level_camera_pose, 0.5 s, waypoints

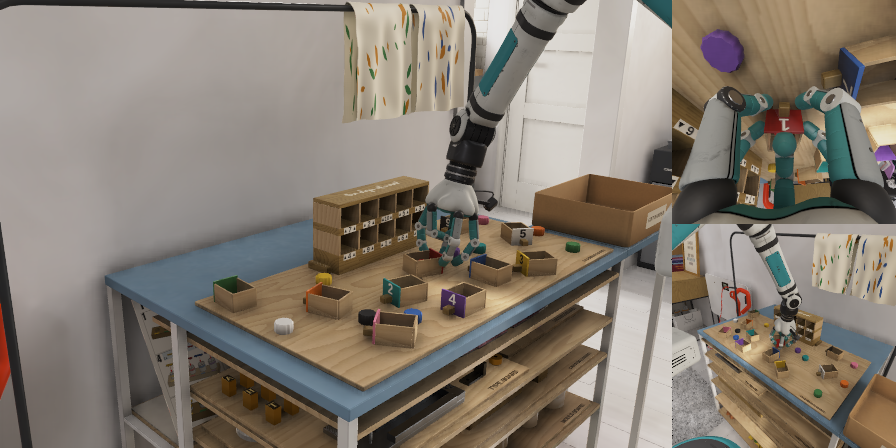R 208 446 1248, -22 97 -12, -42 -21 -88, 42, tips 0 -35 147, 33 -11 147, 19 24 148, 13 -17 93, -29 -11 147. Base. Camera 487, 0 30 96, 100 -1 0
R552612562478597488458479412042t500500500i500500500m500500500r500500500l500500500 B500500500

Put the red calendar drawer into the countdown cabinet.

R552603562477597489453479414027t500500499m488488493l514508493
